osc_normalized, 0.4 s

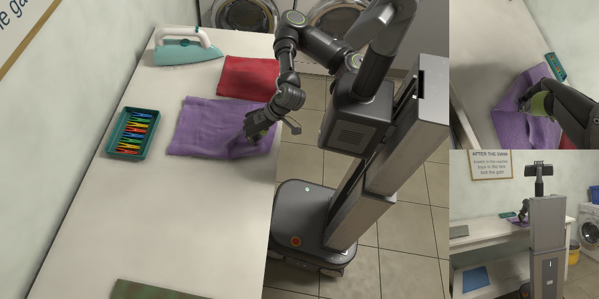R 314 74 666, -5 -16 -98, 89 43 -12, 0, tips 16 47 112, 25 63 113, 7 58 114, -12 46 62, -26 44 56. Camera 191 685 1560, 20 -51 -84, -95 -32 -3

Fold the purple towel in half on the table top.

[-0.015, -0.004, 0.019, -0.009, 0.019, -0.011, 1.00, 0.003, 0.011, -0.008, 0.000, 0.000, 0.000, -0.001, -0.006, -0.005, 0.000, 0.000, -0.025, 0.005, 0.000, -0.026]
